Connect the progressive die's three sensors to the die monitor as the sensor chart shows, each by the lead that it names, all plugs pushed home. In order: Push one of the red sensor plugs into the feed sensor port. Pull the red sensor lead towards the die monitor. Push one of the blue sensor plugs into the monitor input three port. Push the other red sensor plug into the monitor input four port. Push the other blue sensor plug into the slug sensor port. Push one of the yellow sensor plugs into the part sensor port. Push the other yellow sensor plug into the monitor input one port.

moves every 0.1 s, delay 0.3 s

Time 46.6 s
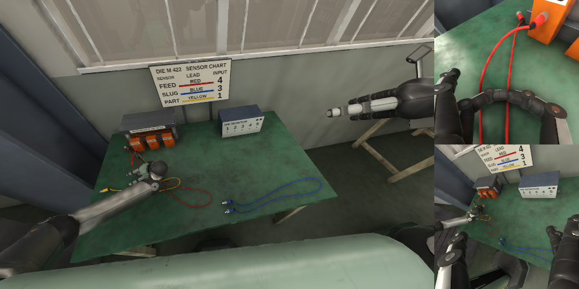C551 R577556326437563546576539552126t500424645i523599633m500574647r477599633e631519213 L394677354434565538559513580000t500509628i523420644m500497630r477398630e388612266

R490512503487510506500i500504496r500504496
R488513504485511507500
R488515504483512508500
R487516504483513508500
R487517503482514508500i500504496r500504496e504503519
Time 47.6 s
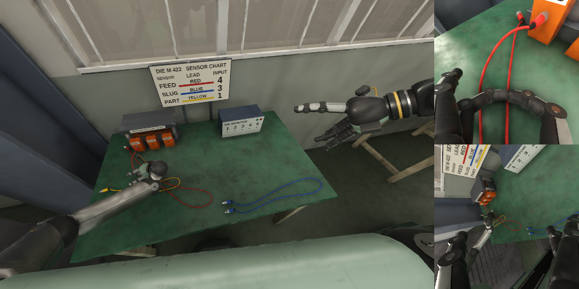C551 R567572330435568534568572485126t500424645i523598633m500574647r477598633e638522229 L394677354434565538559513580000t500509628i523422645m500497630r477398630e388612266

R482522498476520508500i500504496r500504496e504511521
R482523498476520508500i500504496r500504496
R482523497475521508500
R482523495474522508500i500504496r500504496
R482523494473522507500
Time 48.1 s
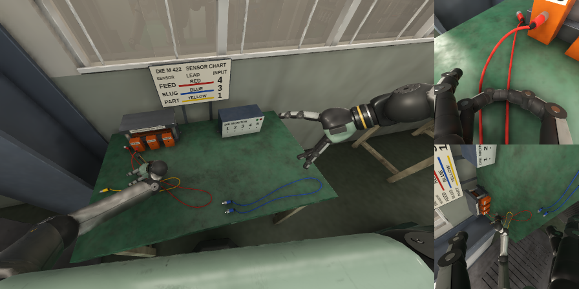C551 R558584330435571526541562434126t500424645i523599633m500574647r477599633e640529241 L394677354434565538559513580000t500509628i523422645m500497630r477398630e388612266

R482523494473523507500e502521519
R482523493473524507500e499521517
R482522491473523506500i500504496r500504496e499524516
R482522490472524505500
R482521490472524505500
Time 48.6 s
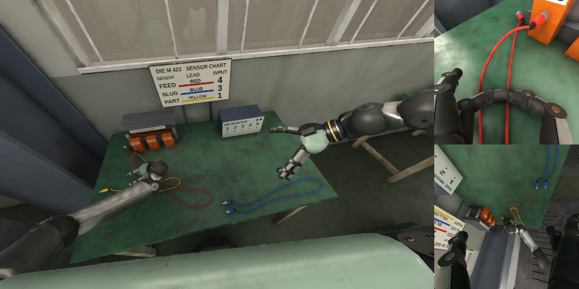C551 R549598328433572518498522403126t500424645i523598633m500574647r477598633e642541253 L394677354434565538559513580000t500509628i523422645m500497630r477398630e388612265

R482521490473524505500
R483520489473524504500i500504496r500504496e496529509
R483518488473524504500e495533508
R484518488472525504500e494531507
R485517488473524503500e494530504
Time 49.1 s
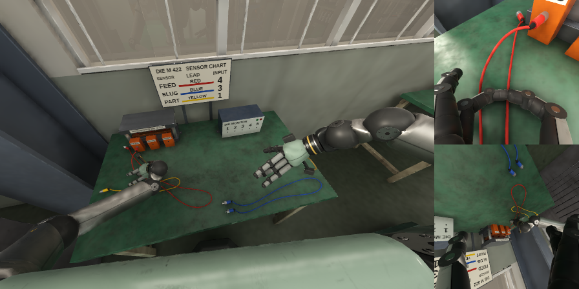C551 R540610323431572510456470416126t500424645i523598633m500574647r477598633e641554260 L394677354434565538559513580000t500509628i523422645m500497630r477398630e388612265

R485517487474524503500i500504496r500504496e493528503
R485516487474523503500e493528501
R486514488475523502500e492528500
R487513488476522502500e491527499
R488513487476521502500i500504496r500504497e491526497
